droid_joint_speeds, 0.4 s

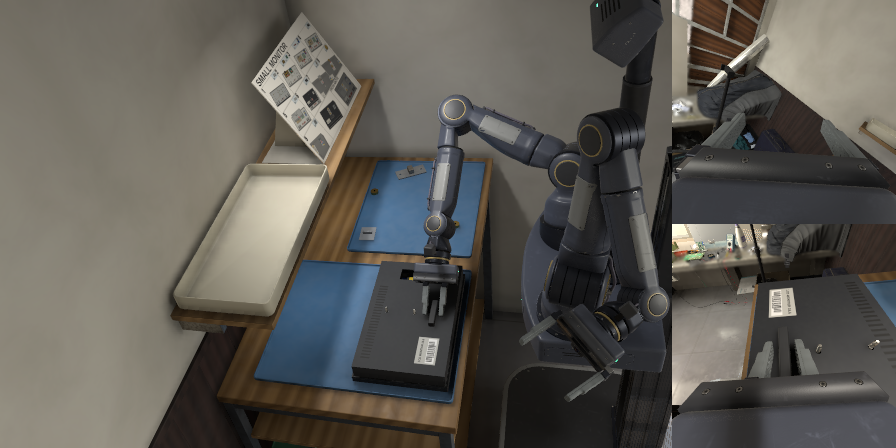R joints 16 70 36 110 15 5 73, 394 112 76, 0 82 -57, 100 -1 0, 30. L joints 77 -31 -49 149 86 74 56, 116 468 372, 73 68 -7, 66 -66 35, 110. Torso joints 577. Base. Camera 139 1203 1370, 30 -70 -65, -95 -25 -17

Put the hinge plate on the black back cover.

[-0.01, -0.13, 0.03, 0.06, 0.06, 0.00, 0.06, 0.68, 0.00, 0.00, 0.00, 0.00, 0.00, 0.00, 0.00, 0.00, 0.000, 0.000, 0.000, 0.000]
